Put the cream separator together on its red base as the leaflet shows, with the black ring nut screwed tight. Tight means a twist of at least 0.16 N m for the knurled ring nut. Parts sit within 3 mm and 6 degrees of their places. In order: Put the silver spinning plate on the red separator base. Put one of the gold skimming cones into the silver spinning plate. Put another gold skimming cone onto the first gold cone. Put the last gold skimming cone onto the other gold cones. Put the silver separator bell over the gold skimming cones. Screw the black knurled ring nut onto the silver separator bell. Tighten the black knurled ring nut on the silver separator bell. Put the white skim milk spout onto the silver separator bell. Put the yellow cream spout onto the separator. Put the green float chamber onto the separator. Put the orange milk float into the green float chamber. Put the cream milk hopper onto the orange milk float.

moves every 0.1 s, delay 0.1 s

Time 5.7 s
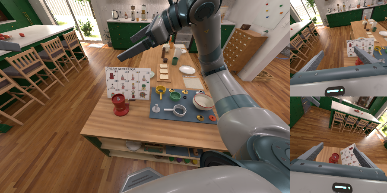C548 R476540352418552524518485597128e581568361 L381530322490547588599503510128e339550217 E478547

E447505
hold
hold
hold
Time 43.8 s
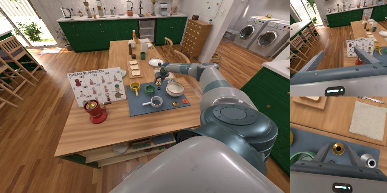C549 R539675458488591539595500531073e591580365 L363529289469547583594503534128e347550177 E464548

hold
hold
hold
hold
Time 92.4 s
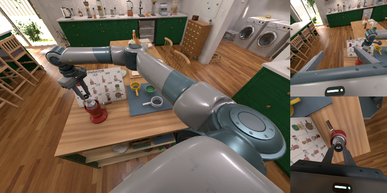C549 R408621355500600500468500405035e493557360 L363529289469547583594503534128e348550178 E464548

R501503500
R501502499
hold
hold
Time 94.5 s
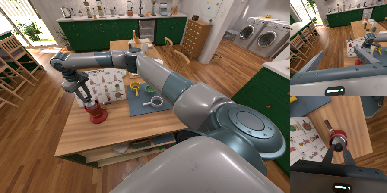C549 R408628355500600500458500409035e493560360 L363529289469547583594503534128e348550178 E464548

R501500499500569500500
R501500499500572500500
R501500499500573500500
R501500499500574500500
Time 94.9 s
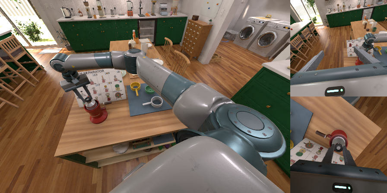C549 R407628355500600501409500459035e493561360 L363529289469547583594503534128e348550178 E464548

R501500500500574500500
R501500500500574500500
R501500500500574500500
R502500500500574500500
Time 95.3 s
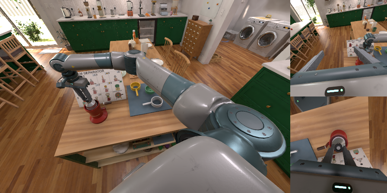C549 R407628355500600500406500535035e492562360 L363529289469547583594503534128e348550178 E464548

R502500500500574500500
R502500500500574500500
R502500500500574500500
R502500500500574500500
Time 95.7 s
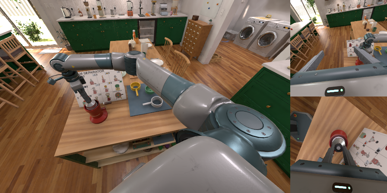C549 R407628356500600500459500591035e493563360 L363529289469547583594503534128e348550178 E464548

R503500500500574500500
R503500500500574500500
R503500500500574500500
R503500499500574500500
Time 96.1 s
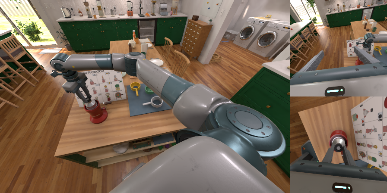C549 R407628356500600500535500594035e493564360 L363529289469547583594503534128e348550178 E464548

R503500499500574500500
R503500499499574500500
R503500499499574500500
R503500499499574500500
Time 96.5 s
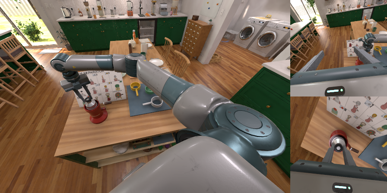C549 R407628356499600500587500550035e493565360 L363529289469547583594503534128e348550178 E464548

R503500499499574500500
R503500498499574500500
R503500498499574500500
R502499498499574500500
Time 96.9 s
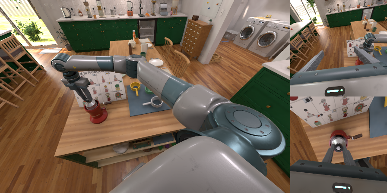C549 R408628356499600500593501464035e493568359 L363529289469547583594503534128e348550178 E464548

R502499498499571500500
R502499498499553500500
hold
hold
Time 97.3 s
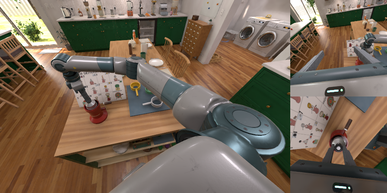C549 R408628356499600500553501415035e493569359 L363529289469547583594503534128e348550177 E464548

hold
hold
hold
R502499499500500500512
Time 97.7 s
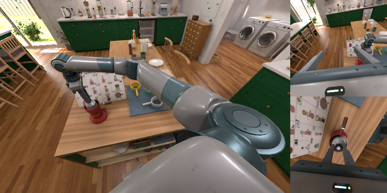C549 R408628356499600500543501410035e493569359 L363529289469547583594503534128e348550177 E464548

hold
hold
hold
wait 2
R501499500500496500500
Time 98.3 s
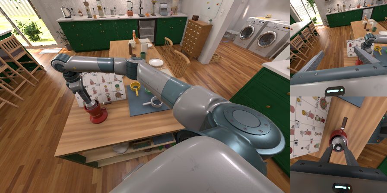C549 R408628356500600500543501410047e493570359 L363529289469547583594503534128e348550178 E464548

R501499500500477500500
R501499499500455500500
R501499499500437500500
R502499499500428500500
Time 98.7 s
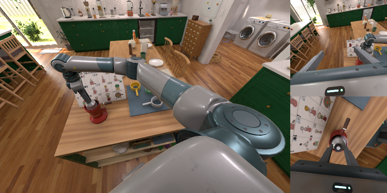C549 R408628355500600500565500424047e493568359 L363529289469547583594503534128e348550178 E464548

R502499500500425500500
R502499500500424500500
R501499500500424500500
R501498500500424500500
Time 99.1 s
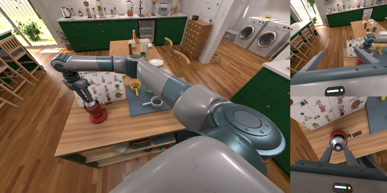C549 R408628355500600500600500493047e493566360 L363529289469547583594503534128e348550178 E464548

R501499500500424500500
R502499499500423500500
R501499500500423500500
R502499500500423500500
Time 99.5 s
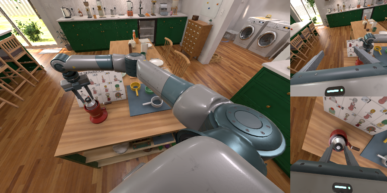C549 R408628355500600500581500559047e493565360 L363529289469547583594503534128e348550178 E464548

R502499500500424500500
R502499499499424500500
R501498499499424500500
R501499500499423500500
